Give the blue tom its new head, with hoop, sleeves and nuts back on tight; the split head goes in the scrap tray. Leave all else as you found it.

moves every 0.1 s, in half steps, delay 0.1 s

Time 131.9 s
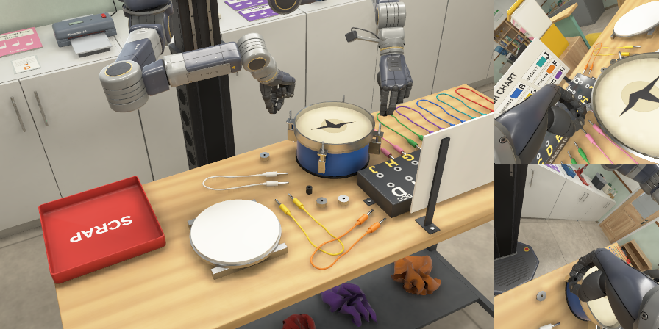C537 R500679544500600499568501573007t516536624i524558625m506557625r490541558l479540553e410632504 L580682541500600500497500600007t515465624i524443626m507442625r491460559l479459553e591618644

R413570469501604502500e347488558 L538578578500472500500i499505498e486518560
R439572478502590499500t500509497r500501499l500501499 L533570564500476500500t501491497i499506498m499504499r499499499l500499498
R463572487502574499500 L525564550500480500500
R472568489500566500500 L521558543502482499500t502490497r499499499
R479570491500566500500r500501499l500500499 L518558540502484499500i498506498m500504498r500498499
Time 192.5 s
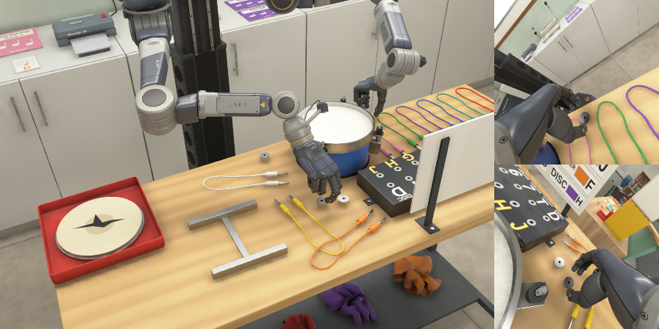C537 R532707489500600500563500422035t515522624i524572625m506572625r490541566l478539560e436652507 L581707583499600500550501413035t515478624i524428625m506428625r490460566l479461559e593627626

R496532501 L500530500
R497526500 L498526501
R497514500 L498514501
R497504503
hold
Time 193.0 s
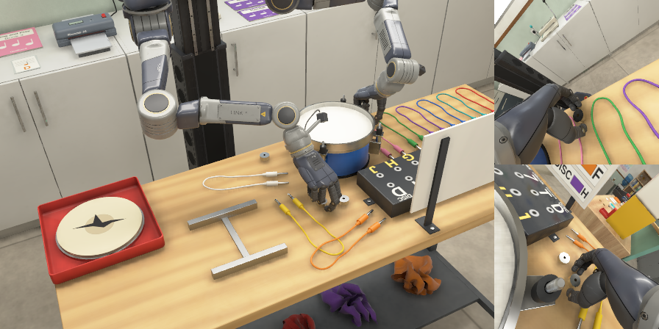C537 R532714489500600500563500422035t515522624i524572625m506572625r490541566l478539560e436655508 L582713583499600501550501413035t515478624i524428625m506428625r490460566l479461559e593631626

hold
R497498500500498500500t500502500i500497500m500497500 L496500501499498498500t500498500i500504500m500504500
R499498498500494500500t500510500i500489500m500489500 L497500500499496498500t500489501i500512500m500512500
R497498500500494500500t500511500i500488500m500488500 L498498501500494500500i500512500m500512500
R498498501500494500500t500510501i500489500m500489500 L498498501500494500500t500489500
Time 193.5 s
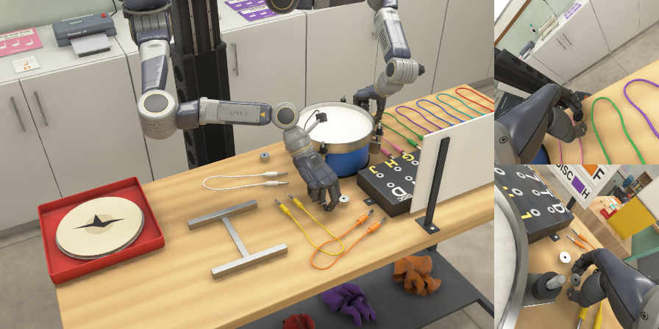C537 R532714489500600500565500424023t515527624i524566626m507565625r490541566l478539560e435655508 L581713583500600500551500414022t515473625i524435626m506435626r490460566l479461559e593631626

R498498501500494500500t501501499i499499499m500499499 L498498501500494500500t500496498i499502499m500502498
R498496501500492500500t501509497i499498498m499497497r500500499l501501498 L498496501500494500500t501489496i498504498m500504497r500500498l500500499e500496497
R497482503499484498500t502516494i498495497m499495496r500500497e491484492 L498484501500494500500t502483494i498507497m500507496r500500497l500500497e502488499
R497460503499472498500t502517495i499493498m500493497l501501497 L496468501500494500500t502482494i499509497m499508496r500500497e501482502
R496444501500450500500i499491498m500492498r500500497e488480492 L494452500500492500500i499510497m499509497r500500497l501500498e501478507
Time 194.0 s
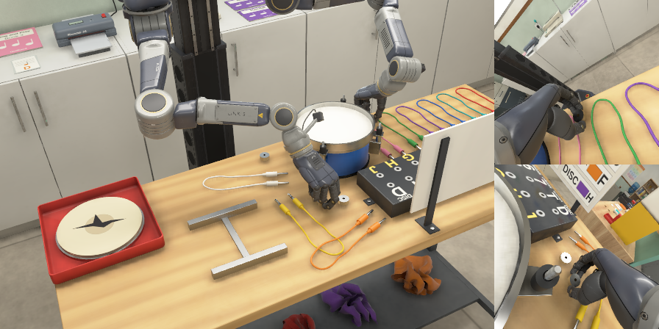C537 R532711490500600499573500432020t515529624i524564625m506564625r490541564l479540558e432652506 L582711583499600500556501417019t515471624i524436625m507437625r490460564l479460557e593629627

R497436503501432502500t501515496r500500497l500500498e475468490 L493442498500488500500r500500497l501499498e501474510
R497432505500422500500m499492497r500500497l500500498e482462489 L492438497500484500500r500500497l501499498e498470510
R499430508500420500500r500500497l500500498 L485434495500484500500r500500497l500500498e498470510
R499430511500416500500 L480432489500482500500r500500497l500500498e497468505
R500426518500410500500m500493497r500501497l500501498 L470430484500480500500
